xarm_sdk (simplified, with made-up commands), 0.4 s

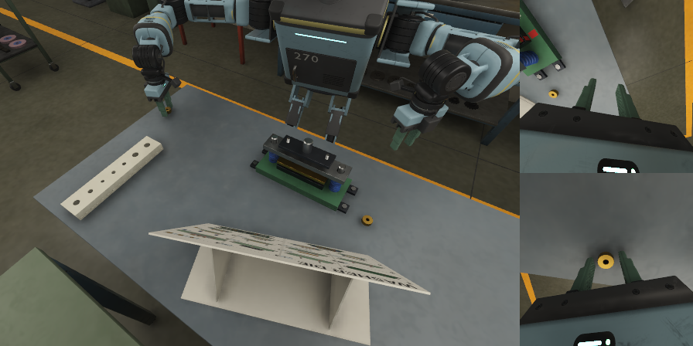R 455 -487 17, 0 0 -100, 97 25 0, 44. L 446 319 131, 0 0 -100, -67 74 0, 37. Base. Camera 1053 163 650, -56 -25 -79, -39 92 -2
right.set_servo_cartesian([455.4, -487.1, 16.8, 179.8, 0.2, 104.5])
right.set_gripper_position(338)
left.set_servo_cartesian([446.3, 318.8, 130.9, -179.9, 0.1, -137.9])
left.set_gripper_position(284)
base.move(0.0, 0.0, 0.0)

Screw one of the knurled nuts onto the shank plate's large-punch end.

right.set_servo_cartesian([455.4, -487.1, 15.9, 180.0, -0.1, 104.4])
right.set_gripper_position(1)
left.set_servo_cartesian([446.2, 319.0, 130.9, -179.9, 0.1, -137.9])
base.move(0.1, 0.0, 0.0)
